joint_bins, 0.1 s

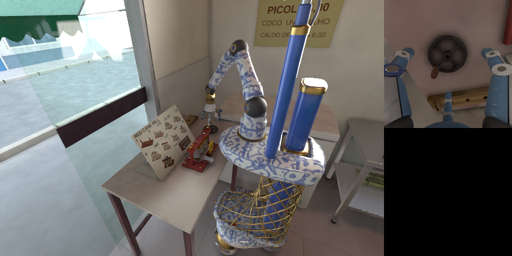R joints 51 36 23 120 -28 30 -52, 395 -205 87, 0 0 -100, 70 71 0, 140, tips 0 -78 146, 67 39 147, -67 39 147. Torso joints 591. Base. Camera -55 913 772, 41 -75 -53, -89 -46 -4

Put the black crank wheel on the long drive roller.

127 130 126 128 127 126 129 250 128 128 128 128 128 128 128 128 128 128 128 128 128
